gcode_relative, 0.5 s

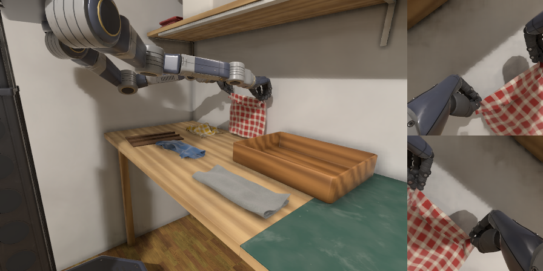R 773 -70 978, 58 11 -80, 79 14 59, 0, tips 13 42 124, 20 52 126, 3 47 124, -13 47 122, -28 49 109. L 772 128 991, 59 -11 -80, -79 13 -60, 0, tips 13 -43 124, 22 -50 126, 5 -48 125, -13 -47 122, -28 -49 109. Base. Camera 0 -721 1070, 56 78 -27, 82 -58 1

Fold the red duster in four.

T1 G91 G1 X-4.0 Y0.1 Z-8.1 A0.0 B0.6 C0.0 S0.3
T2 G91 G1 X-4.0 Y0.2 Z-8.6 A0.1 B1.0 C0.0 S0.0
